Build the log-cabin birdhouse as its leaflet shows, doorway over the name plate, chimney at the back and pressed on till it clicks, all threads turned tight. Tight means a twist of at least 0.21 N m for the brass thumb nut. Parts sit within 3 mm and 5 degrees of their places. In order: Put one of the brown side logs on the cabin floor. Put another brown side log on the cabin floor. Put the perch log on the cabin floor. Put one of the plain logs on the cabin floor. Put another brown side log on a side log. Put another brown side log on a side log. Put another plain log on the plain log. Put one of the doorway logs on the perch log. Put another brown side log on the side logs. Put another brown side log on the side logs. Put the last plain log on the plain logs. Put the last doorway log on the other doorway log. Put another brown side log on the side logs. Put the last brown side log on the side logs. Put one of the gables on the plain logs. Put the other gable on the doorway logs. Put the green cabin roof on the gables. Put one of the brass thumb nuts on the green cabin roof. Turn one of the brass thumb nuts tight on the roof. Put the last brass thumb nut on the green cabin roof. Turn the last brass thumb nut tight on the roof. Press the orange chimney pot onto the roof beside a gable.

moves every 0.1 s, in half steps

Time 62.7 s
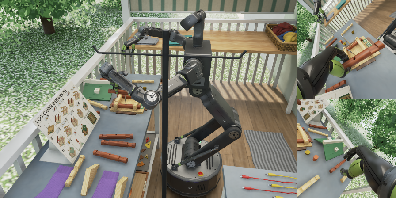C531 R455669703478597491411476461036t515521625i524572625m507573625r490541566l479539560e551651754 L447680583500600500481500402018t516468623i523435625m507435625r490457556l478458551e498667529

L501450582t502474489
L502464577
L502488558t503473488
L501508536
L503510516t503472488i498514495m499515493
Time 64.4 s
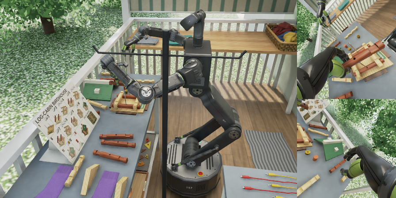C531 R455669703477597490411476461036t515521625i524572625m507573625r490541566l479539560e551651754 L446676599502600501482501402018t516468623i524435625m507435625r490457556l478458551e491665539

L499514498
L502520499
L502520499
L502518499
hold
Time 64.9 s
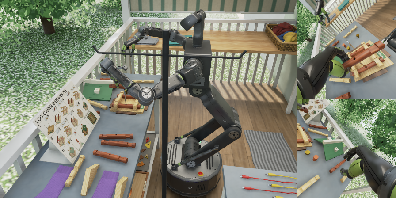C531 R455669703478597490411476461036t515521625i524572625m507573625r490541566l479539560e551651754 L446682599503600501482501402018t516468623i524435625m507435625r490457556l478458551e492668539

hold
hold
L503512497500500503500
L505528496500500506500
L505542496
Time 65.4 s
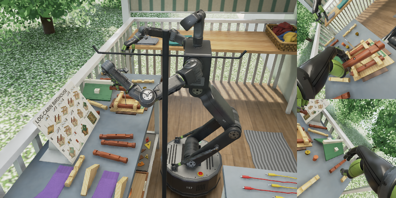C531 R455669703478597490411476461036t515521625i524572625m507573625r490541566l479539560e551651754 L446686599501600500482501402018t516468623i524435625m507435625r490457556l478458551e493670538

L504550499
L503558500e512522493
L502562499
L502562499
L502558499
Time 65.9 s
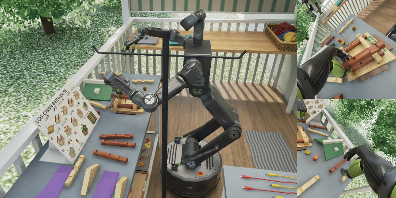C531 R455669703478597490411476461036t515521625i524572625m507573625r490541566l479539560e551651754 L446703599501600501482501402018t516468623i524435625m507435625r490457556l478458551e497677536

L503548500
L503538500t504470487
L502528499
L502520499
L502512499499500498500
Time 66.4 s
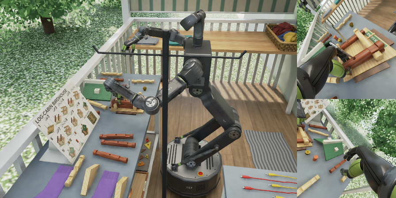C531 R455669703478597490411476461036t515521625i524572625m507573625r490541566l479539560e551651754 L446712599501600501482501402018t516468623i524435625m507435625r490457556l478458551e499681536

L502508499499500496500
L500504500499500496500
hold
L502502499
hold
Lt503477491i498511497m499512495
Lt501492498i499504499m500504499
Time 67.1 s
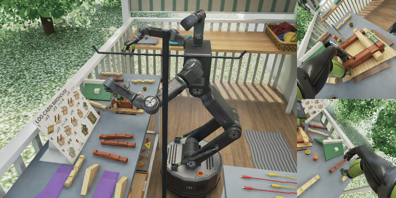C531 R455669703478597490411476461036t515521625i524572625m507573625r490541566l479539560e550651754 L446713599503600500481501402018t516468623i524435625m507435625r490457556l478458551e498681537

Lt500501500i500499500m500499500
Lt500503500i500497500m500497500
Lt500504500i500495500m500495500
Lt499509500i500492500m500492500r500501502l500502504
Li500496500m500495500r500502506l500501503
